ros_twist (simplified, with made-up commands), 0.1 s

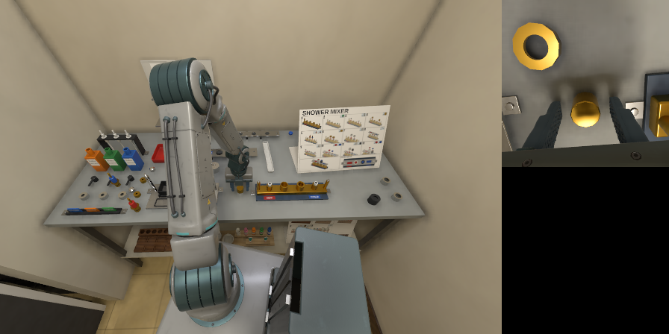R 97 -405 19, 0 0 -100, -97 -25 0, 54. Base. Head -77 49. Camera -60 74 736, 14 -64 -75, -98 -22 0

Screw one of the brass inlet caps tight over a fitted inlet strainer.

twist: {linear: {x: -0.002, y: 0.000, z: -0.003}, angular: {x: 0.00, y: 0.00, z: 0.00}}
gripper: {position: 0.014}
cmd_vel: {linear: {x: 0.000, y: 0.000}, angular: {z: 0.00}}
head: {pan: 0.00, tilt: 0.00}
